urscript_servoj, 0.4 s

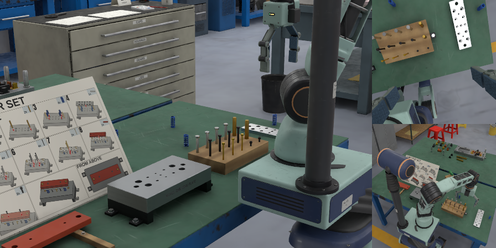R joints -36 -25 -67 117 -24 75 -22, 250 -251 1085, 0 0 -100, 0 -100 0, 138. Torso joints 320. Base. Camera -624 1221 1484, 60 -73 -32, -77 -63 -1
servoj([-0.6303, -0.4447, -1.1664, 2.0442, -0.4210, 1.3064, -0.3817])
rq_move(0)
set_torso([0.320])
set_base([0.000, 0.000, 0.0000])

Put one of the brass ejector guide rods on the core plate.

servoj([-0.6597, -0.4261, -1.1982, 2.0462, -0.4130, 1.2842, -0.3824])
rq_move(74)
